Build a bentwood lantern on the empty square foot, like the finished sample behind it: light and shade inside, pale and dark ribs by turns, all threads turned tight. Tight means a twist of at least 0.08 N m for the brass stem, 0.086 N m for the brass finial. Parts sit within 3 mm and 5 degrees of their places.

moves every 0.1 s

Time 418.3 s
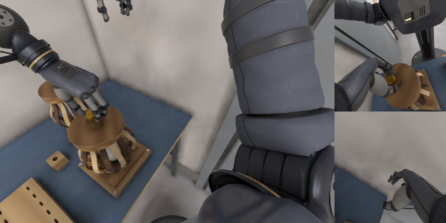C547 R463529374500600500555500584059t515510625i524583626m506584626r490540566l478539559e524495325 L449572315500600500403500522035t515478625i523428626m506428625r490460565l478461559e393529253

L500500500
hold
hold
hold
L501501501t500494500i500506500m500505500
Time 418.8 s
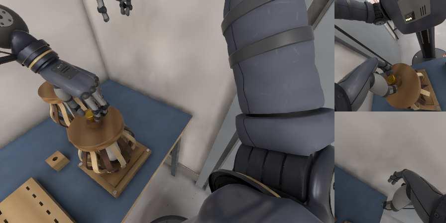C547 R463529374500600500555500584059t515510625i524583626m506584626r490540566l478539559e524495325 L449571315500600500402500522035t515478625i523428626m506428625r490460566l478461559e393529253

L501501502
Lt500494500i500506500m500505500
Lt500494500i500506500m500505500
Lt500499499i500501499m500505500
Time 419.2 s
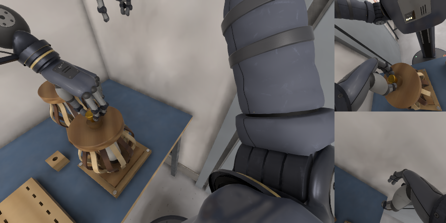C547 R463529374500600500555500584059t515510625i524583626m506584626r490540566l478539559e524495325 L449572315500600500402500522023t515472625i524435626m506435625r490460566l478461559e394530254

Lt500500499i500501499m500505500
L500500500500501500500t501493498i500505499m500501499
L500500500500506500500t501486497i499507499m500503498r500500497l501499498
L500500500500511500500t501485497i499508499
